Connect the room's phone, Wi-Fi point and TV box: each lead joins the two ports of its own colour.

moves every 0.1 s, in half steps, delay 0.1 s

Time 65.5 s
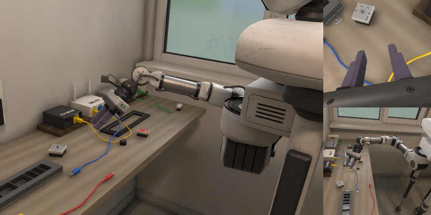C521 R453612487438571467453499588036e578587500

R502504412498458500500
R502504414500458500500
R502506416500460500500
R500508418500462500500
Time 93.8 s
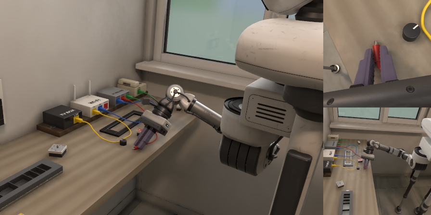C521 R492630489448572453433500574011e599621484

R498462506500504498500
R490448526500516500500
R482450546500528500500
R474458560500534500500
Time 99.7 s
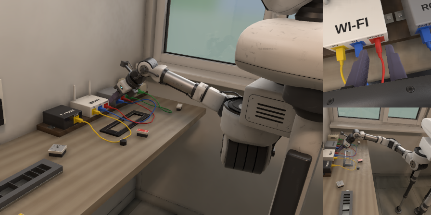C521 R460609556438572531545500589028e574593500

R574422464
R578424462
R576428464
R570436466
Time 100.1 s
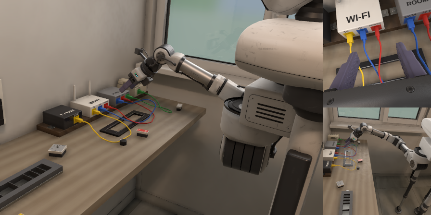C521 R475594548437571531545500589060e588587497

R554448472
R538462480e528496488
R520482490e514502494
hold
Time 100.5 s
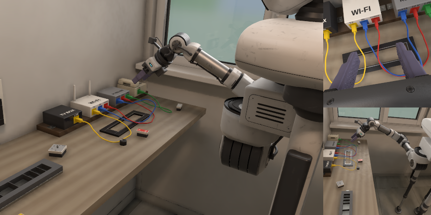C521 R487583542438571531545500589060e597583494

R500500500
hold
hold
hold
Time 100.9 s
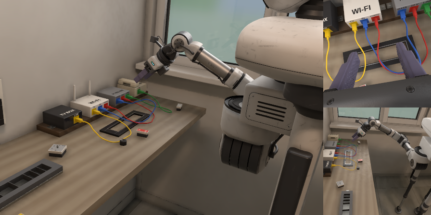C521 R488582542438572531545500589060e597583493

hold
hold
hold
hold
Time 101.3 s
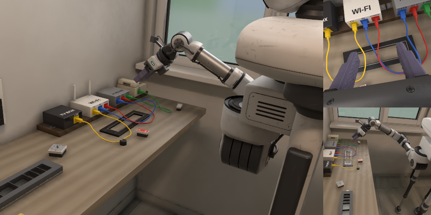C521 R488582542438572531545500589060e597583493

hold
hold
hold
hold
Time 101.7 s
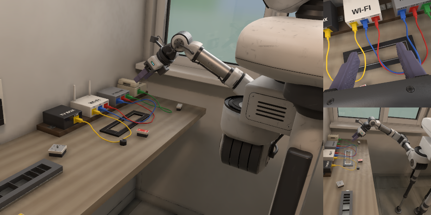C521 R488582542438572531545500589060e597583493

done
